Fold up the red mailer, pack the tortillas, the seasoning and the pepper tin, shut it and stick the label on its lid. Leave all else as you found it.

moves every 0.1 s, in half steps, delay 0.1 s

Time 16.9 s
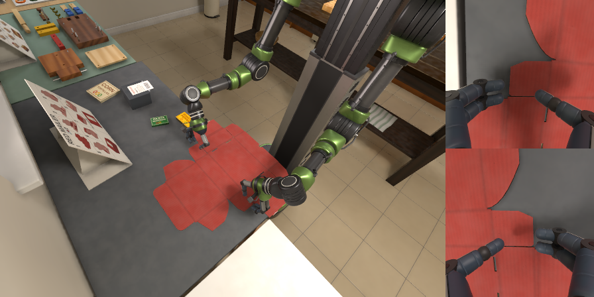C554 R487711407493597476433514573045t500468629i512530630m488530630e551650481 L544710340475597497437486577044t500531630i512470631m488469631e627650392

R502496502e491454495 Le493454493
Re493462495 L502496502e493462495
Re493472495 Le495472494
hold
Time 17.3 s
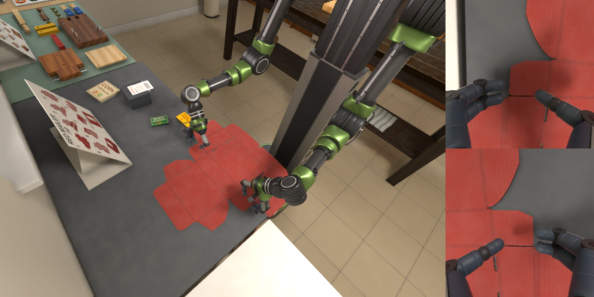C554 R487710407493597476433514573045t500468629i512530630m488530630e550641480 L544710340475597497437486577044t500531630i512470631m488469631e626641391

Re494484497 Le496484496
hold
hold
hold
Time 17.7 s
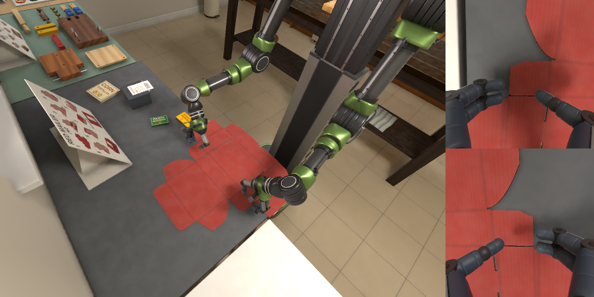C554 R487710407493597476433513573045t500468629i512530630m488530630e549638480 L544710340475597497437486577044t500531630i512470631m488469631e626638391

hold
R526476499502516498500t500496503i500504503m500504503 L526482538508494501500
R548456497503530494500t500488514i500512514m500512514 L548466575516488500500
R559454490505540491500t500482515i500515514m500515514 L563460606522482502500
R552466482507544491500t500485511i500517511m500517511 L558464617526480501500
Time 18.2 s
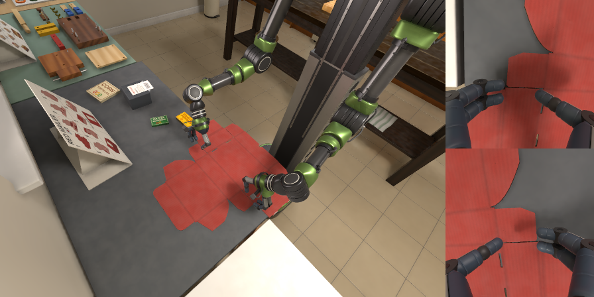C554 R490707407493597478440513579055t500464634i512535636m488535636e554640482 L547708346475597500435483574044t500531630i512470631m488469631e631640396

R539484474509544491500t500489504i500511504 L549474624528474501500
R527494467509544491500m500506502 L535480625530470501500
R521500468509542491500i500502501 L525484628528468501500
R521500468511542491500 L520484631528468501500
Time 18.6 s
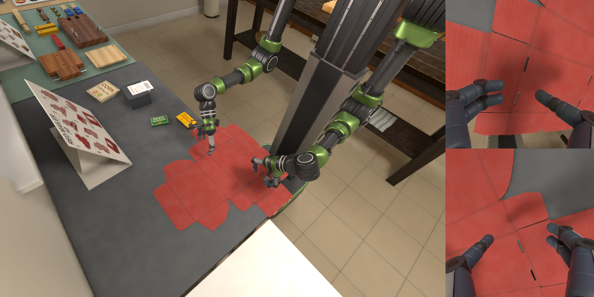C554 R498703403493599485464511593088t500447645i512552646m488552647e560641484 L557702368473596512425472559045t500531630i512470631m488469631e645643412

R523500469511542491500 L516488635526466501500
R525500467511542491500 L512492635522466502500
R530504461513542491500 L508500634518468502500
R533510454511538493500 L504506632516470500500
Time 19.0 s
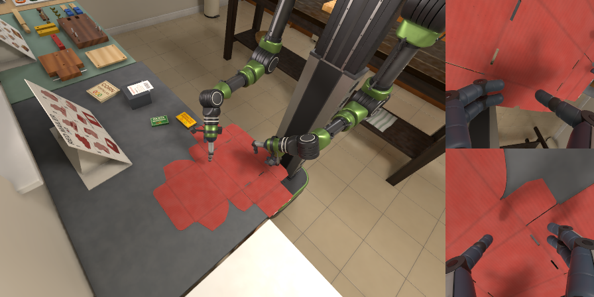C554 R502704397497600494491506599090t500446645i512553647m488553647e560641482 L559700392470593521414464537045t500531630i512470631m488469631e660641423

R530526459508526495500 L498516631516472500500
R523542471 L491522628514474501500
R513544487 L488528616510478501500
R506536497 L485526602506482501500
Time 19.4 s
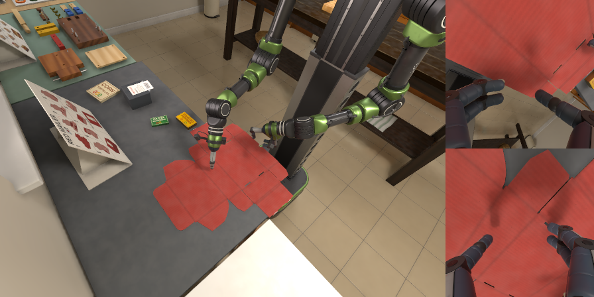C554 R507708390500600500509500600090t500446645i512553647m488553647e559640477 L558703415467591524409462517045t500531630i512470631m488469631e674638419

R502526502 L485522586506486501500
R500514502 L490512559
Ri500499500
hold
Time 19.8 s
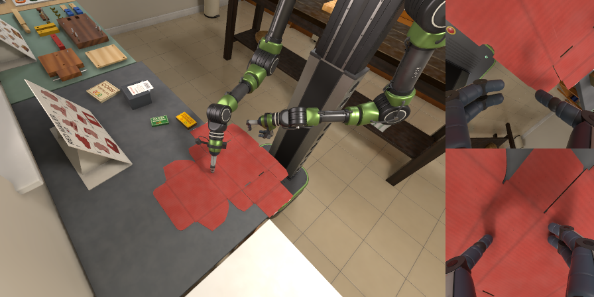C554 R508712389500600501509499600091t500446645i512554646m488554646e558639475 L556707431464590524408461507045t500531630i512470631m488469631e674638410

R500512504498500500500 L498500502
Rt500499501
Ri500498501m500498501
hold
Rm500497501
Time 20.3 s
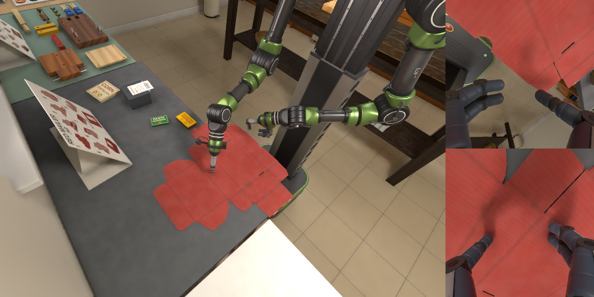C554 R508712389500600500509500600091t500446646i512554646m488554646e558639475 L556707432464590524408461507045t500531630i512470631m488469631e674638409

Ri500497501 L498500500
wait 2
Rt500499500 L498504500
R498518504m500497501 L496522498500498500500
R498522502 L493544495
Ri500496501m500496501 L493558495
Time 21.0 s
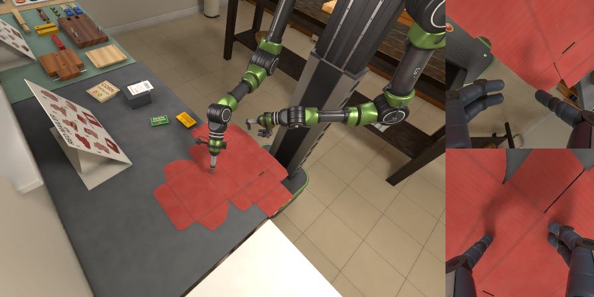C554 R508712389500600500509500600091t500446646i512554647m488554646e558639475 L555708432464590524408461507045t500531630i512470631m488469631e673638409

L489558491
Rt500498500 L476540480
Rm500495501 L467518469
Ri500495501 L467488473
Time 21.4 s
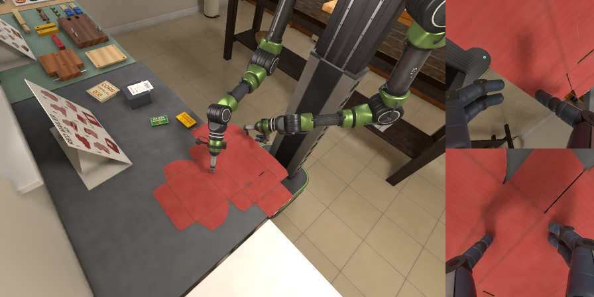C554 R508712389500600500509500600091t500447646i512555647m488555647e558639475 L554718430463590524408461506045t500531630i512470631m488469631e668640410

Rt500497500m500494501 L478468482
Rt500497499i500494500 L485452488
L487446489
Rm500494501 L482442486
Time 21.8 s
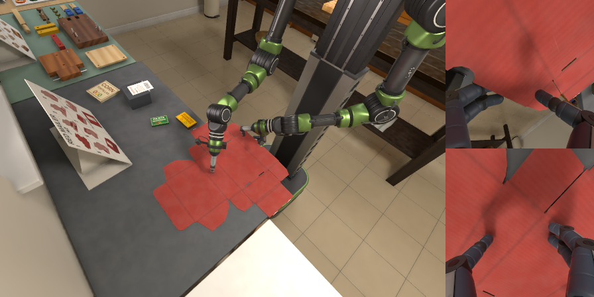C554 R508712389500600501509499600091t500446646i512554646m488554646e558639475 L549714427463590524408461506045t500531630i512468632m488469631e666640412

Rt500498500i500494501m500494501 L478444482500502500500i500503498
R498522504 L476450480499510506500i500505497
Rm500493502 L476458480497522514500i500507497m500501500
Ri500496501 L476468482496530521500i500508497
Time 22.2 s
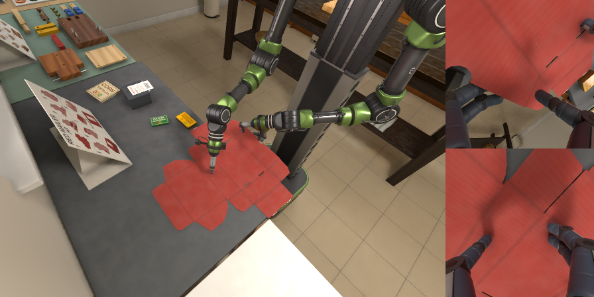C554 R507712389500600502510498599092t500444645i512552646m488554645e557639474 L547704424463590525409460508048t500531630i512464632m488469631e667640413

L476474482496536523500i500509497
Rt500501501m500493502 L476478482496538523500i500510497
Ri500497501m500493502 L478482484498540520500i500510497
Rt500502501 L478488484496542519500i500509497
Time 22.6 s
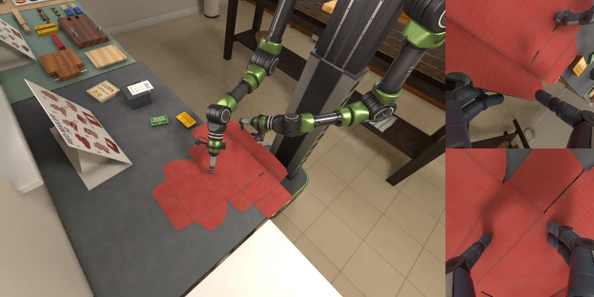C554 R507712389500600502510498599092t500444645i512552646m488553646e558639474 L544700422457585531418450526046t500531630i512467631m488470631e664641416

Rm500493502 L476492482494542517500i500508497
Ri500498501 L476496480492542517500i500508497
Rt500503500m500493502 L473502477490540515500i500507498
Rm500493502 L467510471489534509500
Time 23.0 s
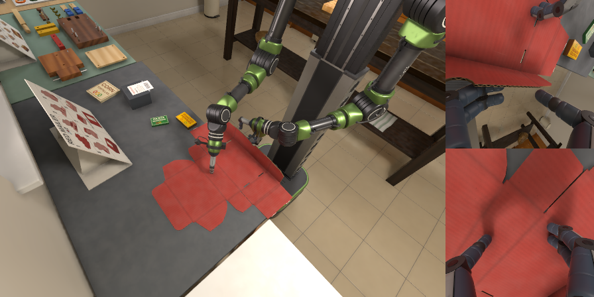C554 R507712389500600501510499600092t500444645i512552647m488553647e558639474 L541698419457582539433443546044t500531630i512471629m488470631e655642415

L458520468490528501500i500503499
Rt500503501i500498501 L458530466491520495500i500501500
Rt500503501 L461536470491516493500i500500501
L474528481i500498501
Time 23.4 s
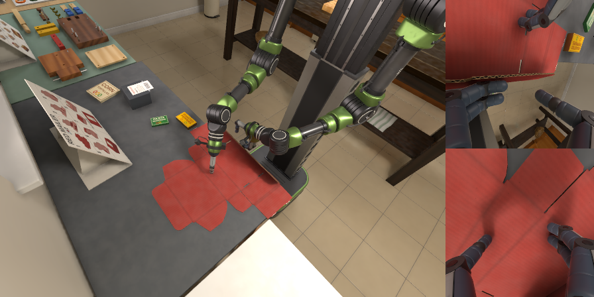C554 R507712389500600501510499600092t500445645i512553647m488554647e558639474 L535701414462583541444444561042t500531630i512475628m488470631e643643411

Rt500503501m500492502 Li500497502
Rm500493501 Li500495503
Rt500503500 Li500494503
Rt500502500m500497500 Li500493503
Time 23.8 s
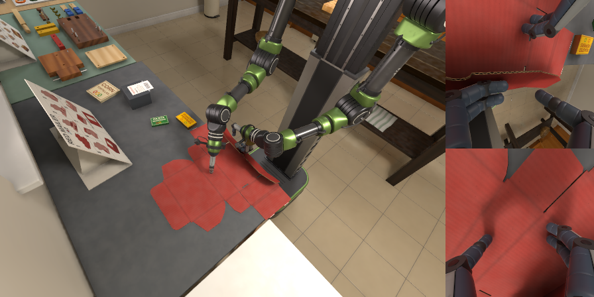C554 R506712389499600501509499600089t500445646i512551647m488552647e557639474 L533703412466585539444448564041t500531630i512475628m488470631e639642409

Rt500505500i500498500 Li500492504
Rt500507500i500497500m500496500 Li500491504
Rt500504500i500499500m500498500 L496506498i500491504
L519486510506508503500i500490503
Rt500501500i500500501m500499500 L549468523509512507500i500490503
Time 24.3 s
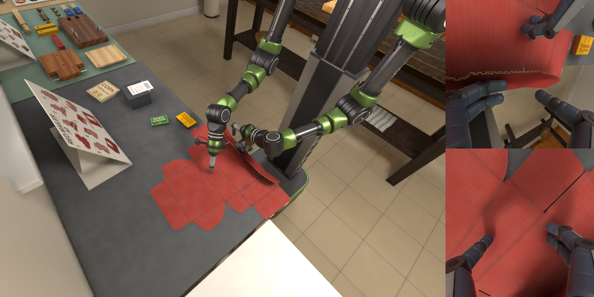C554 R506712389499600501509499600088t500447645i512551646m488552646e558639474 L533703412465585539444448564042t500531630i512473630m488470631e639643410

Rm500499501 L582468520513510509500i500491502
Ri500499501 L605482505513506511500
Rt500499501i500499501m500499501 L614500478513502509500i500498500
L610512456511502509500i500501499
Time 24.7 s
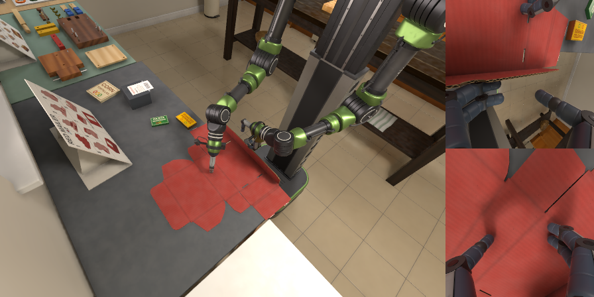C554 R506712388499600501509499600088t500448645i512553646m488553646e558639474 L545698415464582545449442564047t500531630i512464633m488470631e650643414

L600514435511502507500i500505498
L593514424509502505500i500505498
L582512419i500504499
L572514422504500502500
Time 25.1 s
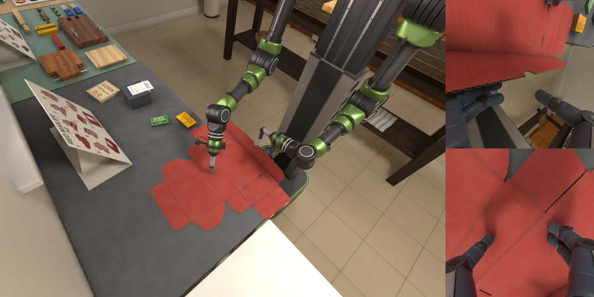C554 R506712389499600500509500600088t500448646i512552646m488553646e558639474 L563700405460576550453435560046t500531630i512467631m488470631e655642421

L561518429
L550524437502500500500
L538520442502502500500
Rt500498500 L526512441
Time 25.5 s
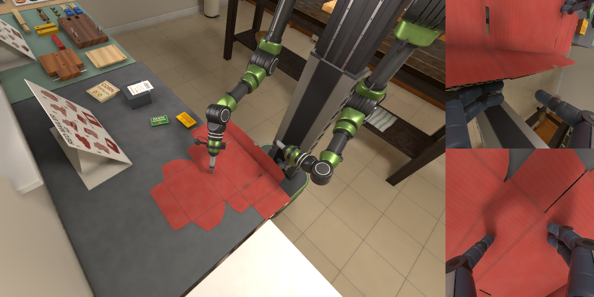C554 R506712389499600500509500600088t500448646i512552646m488553646e558639474 L575703392458575552454433559045t500531630i512469631m488470631e650642420

L498496444
L471482451
Ri500500501 L448474465
L437472478
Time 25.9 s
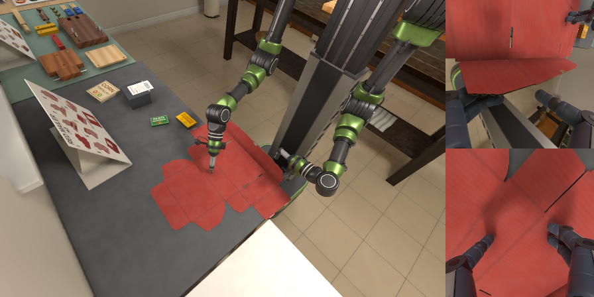C554 R506712389499600500509500600088t500448646i512552646m488553646e558639474 L576703382458574553454433558045t500531630i512469631m488470631e646643413

L429478491i500501499
L424488500i500502499
L423500512496500496500i500504499
L428510520489500493500i500504499
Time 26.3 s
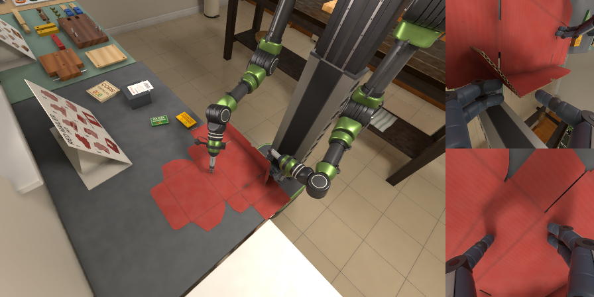C554 R506712388499600500509500600088t500448646i512553646m488553646e558639474 L564699379459575553454433559046t500531630i512467631m488470631e641643407

L443520536485500490500
L459528555485498490500i500501500
L487532564i500499500
L506530562m500502500
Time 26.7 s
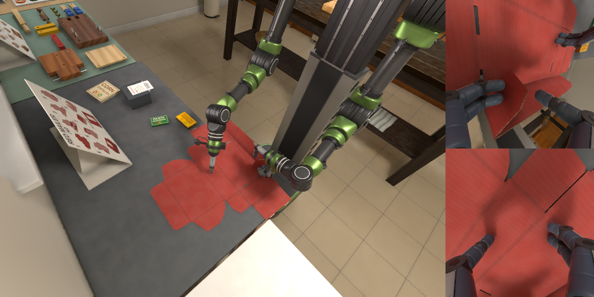C554 R506712388499600500509500600088t500449646i512553646m488554646e558639474 L553702384464581547450441563044t500531630i512471630m488469630e639642406

L513520543
L508506515
L499480468500500500500
L499458430498500498500
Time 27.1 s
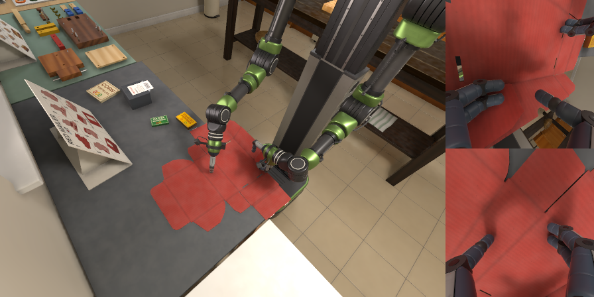C554 R506712389499600500509500600088t500448646i512553647m488553646e558639474 L554706392464582545449443564044t500531630i512470630m488470630e643643410

L513450416489500493500
L530456424480500486500m500499500
L508458425478500482500
L473458414478500484500
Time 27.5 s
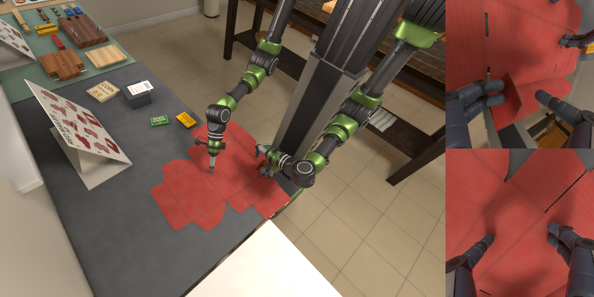C554 R506712388499600500509500600088t500448646i512553646m488553646e558639474 L557699379467585540447448567044t500531630i512470630m488470630e641643407

L446472407473498491500
L442490406463498496500
L447504413458496500500
L449510419454496505500
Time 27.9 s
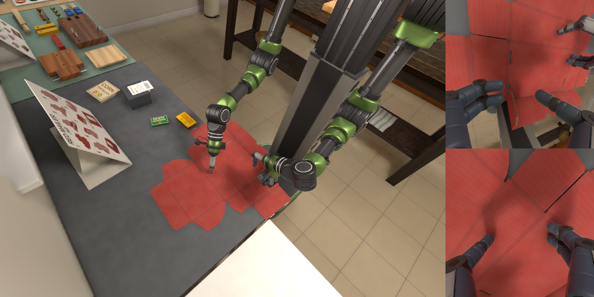C554 R506712388499600500509500600088t500448646i512553646m488553646e558639474 L551694363473593525443464574044t500531630i512470630m488470630e633641399

L453518418455494509500
L457528416457496513500
L470556421469496511500
L483578431481498510500
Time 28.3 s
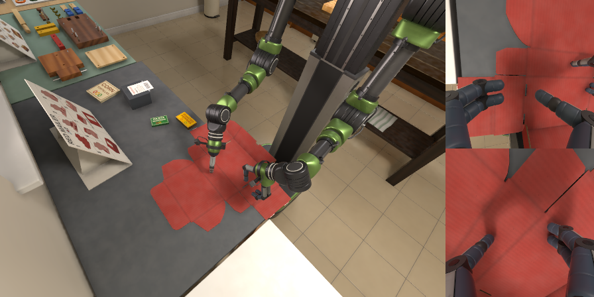C554 R506712388499600500509500600088t500448646i512553646m488553646e558639474 L542697347469595499442483580044t500531630i512470630m488470630e629640395

L493566456491498507500
hold
hold
hold
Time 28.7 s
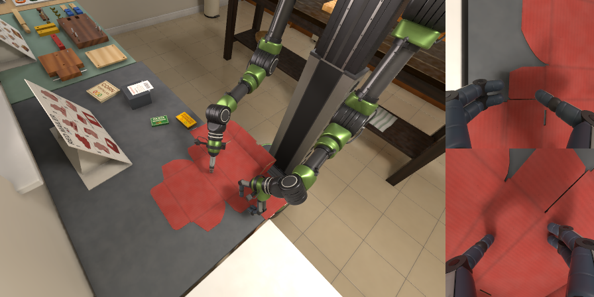C554 R506712388499600500509500600088t500448646i512553646m488554646e558639474 L539707337465593490442487581044t500531630i512470630m488470630e626638391

hold
R507494507t500502500i500494500m500495500 L500500500
R503468510498498498500t500511500i500488500m500488500
R492462517494486505500t500523498i500481499m500481499
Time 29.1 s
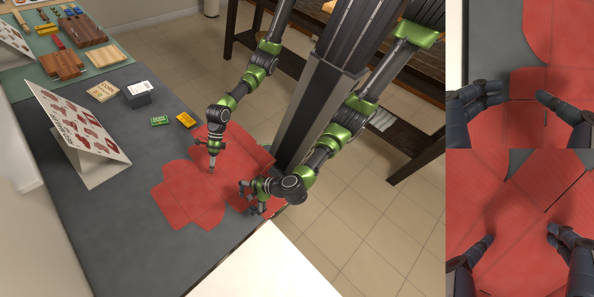C554 R507712389499600501509499600087t500448646i512551647m488552646e558639475 L539708337465593490442487580044t500531630i512470630m488470630e626638391

R477468527491474511500t500530495i500476497m500476498
R468486538489466513500t500499497i500499496m500498496
R462494538488462515500t500498486i500498485m500497485
R460498538486460516500t500496487i500500486m500499486
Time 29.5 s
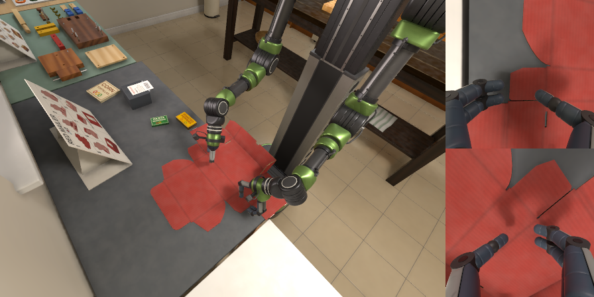C554 R503707393495600496496504600042t500472643i512530644m488531645e560640479 L539708337465593490442487580044t500531630i512470630m488470630e626639391

R458502539486458516500t500503498i500499500m500499500
R458502539488458517500t500499497i500501497m500501497
R463502532490464515500t500502498i500499498m500499498
R480500520493478509500t500510493i500492494m500492494
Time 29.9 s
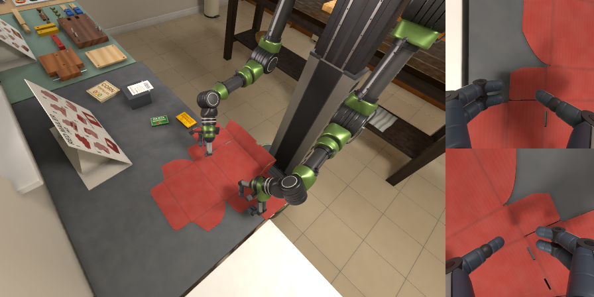C554 R495707399488598485470510595048t500468635i512532636m488532636e559641483 L539708337465593490442487580044t500531630i512470630m488470630e626638391

Rt500501497i500500497m500500497
Rt500504497i500497498m500497498
Rt500495501i500503500m500503500
R504498498500502500500t500497500
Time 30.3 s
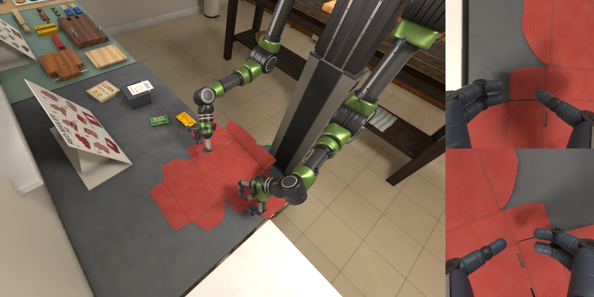C554 R493707401485597481460512591039t500472629i512528630m488528630e559641484 L539708337465593490442487580044t500531630i512470630m488470630e626638391

R515498488504514496500 L500498502
R520498484505518493500t500498500 L500498502500502500500
R504500500502504500500
R482500520495480509500 L502498502
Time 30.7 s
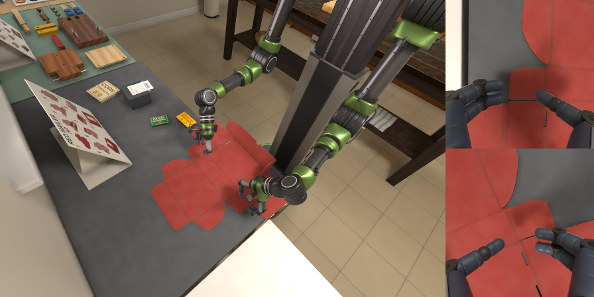C554 R494707400486598484466511593044t500469629i512530631m488530631e559641483 L539708337465593490442487581044t500531630i512470630m488470630e626638391

R466502536489466513500
R460502538488460515500
R458502539488460515500
R462502536488462515500
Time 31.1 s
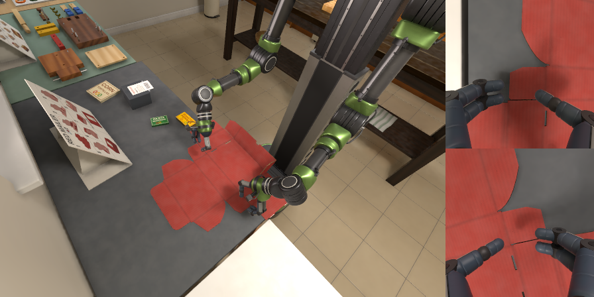C554 R490707404483596476451513586045t500468629i512530631m488530631e558641484 L539707337465593490443487581044t500531630i512470630m488470630e626638391

R474500525491474511500
hold
hold
hold
